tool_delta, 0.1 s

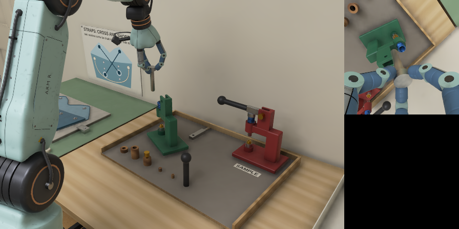R -79 349 1046, 12 97 23, 44 -26 86, 20, tips 0 -17 146, 16 9 146, -17 10 146. Base. Camera 653, -1 45 89, 100 3 0

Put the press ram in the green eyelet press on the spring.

R496529529499498504485t500516492i481489488m520489489 B500500500
